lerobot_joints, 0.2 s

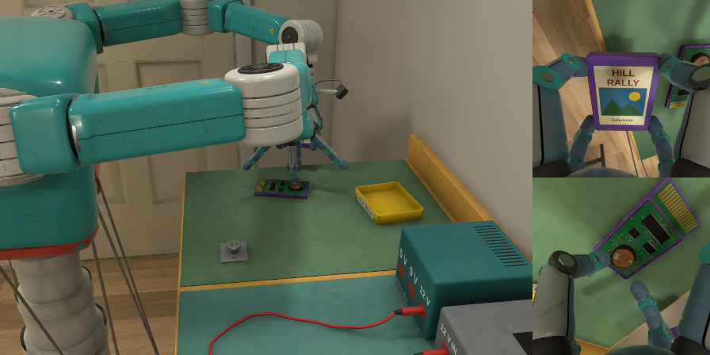R joints 96 29 -80 85 90 -84 7, 493 -39 848, 8 -4 -100, 38 93 0, 32, tips 0 -23 123, 97 0 108, 0 22 123, -94 0 111. L joints 93 36 -79 75 -74 78 -10, 528 72 859, -7 -20 -98, 41 -90 15, 80, tips 0 48 123, 43 0 123, 0 -45 123, -46 0 123. Torso joints 332. Base. Camera 224 -931 1329, 20 86 -47, 97 -23 -1
{"right_j1.pos": 96.0, "right_j2.pos": 29.2, "right_j3.pos": -80.5, "right_j4.pos": 84.8, "right_j5.pos": 90.4, "right_j6.pos": -84.2, "right_j7.pos": 7.3, "right_grip.pos": 25, "right_thumb_x.pos": 0.0, "right_thumb_y.pos": -22.9, "right_thumb_z.pos": 122.8, "right_index_x.pos": 96.8, "right_index_y.pos": 0.0, "right_index_z.pos": 108.0, "right_middle_x.pos": 0.0, "right_middle_y.pos": 22.1, "right_middle_z.pos": 123.0, "right_ring_x.pos": -93.8, "right_ring_y.pos": 0.0, "right_ring_z.pos": 110.7, "left_j1.pos": 93.3, "left_j2.pos": 36.2, "left_j3.pos": -79.1, "left_j4.pos": 75.0, "left_j5.pos": -74.4, "left_j6.pos": 78.3, "left_j7.pos": -10.1, "left_grip.pos": 63, "left_thumb_x.pos": 0.0, "left_thumb_y.pos": 48.4, "left_thumb_z.pos": 123.0, "left_index_x.pos": 43.2, "left_index_y.pos": 0.0, "left_index_z.pos": 122.8, "left_middle_x.pos": 0.0, "left_middle_y.pos": -44.8, "left_middle_z.pos": 122.9, "left_ring_x.pos": -46.4, "left_ring_y.pos": 0.0, "left_ring_z.pos": 122.8, "t1.pos": 332.1, "forward.pos": 0.0, "left.pos": 0.0, "turn_left.pos": 0.0}

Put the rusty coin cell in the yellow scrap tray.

{"right_j1.pos": 95.6, "right_j2.pos": 29.3, "right_j3.pos": -80.5, "right_j4.pos": 85.1, "right_j5.pos": 89.9, "right_j6.pos": -83.7, "right_j7.pos": 7.5, "right_grip.pos": 25, "right_thumb_x.pos": 0.0, "right_thumb_y.pos": -22.7, "right_thumb_z.pos": 122.8, "right_index_x.pos": 96.7, "right_index_y.pos": 0.0, "right_index_z.pos": 108.1, "right_middle_x.pos": 0.0, "right_middle_y.pos": 22.4, "right_middle_z.pos": 123.1, "right_ring_x.pos": -97.2, "right_ring_y.pos": 0.0, "right_ring_z.pos": 107.5, "left_j1.pos": 93.3, "left_j2.pos": 36.2, "left_j3.pos": -79.1, "left_j4.pos": 75.0, "left_j5.pos": -74.4, "left_j6.pos": 78.3, "left_j7.pos": -10.1, "left_grip.pos": 51, "left_thumb_x.pos": 0.0, "left_thumb_y.pos": 22.3, "left_thumb_z.pos": 118.0, "left_index_x.pos": 4.2, "left_index_y.pos": -2.0, "left_index_z.pos": 108.9, "left_middle_x.pos": -5.0, "left_middle_y.pos": -3.8, "left_middle_z.pos": 107.9, "left_ring_x.pos": -4.4, "left_ring_y.pos": -2.0, "left_ring_z.pos": 108.8, "t1.pos": 332.1, "forward.pos": -0.1, "left.pos": 0.0, "turn_left.pos": 0.0}
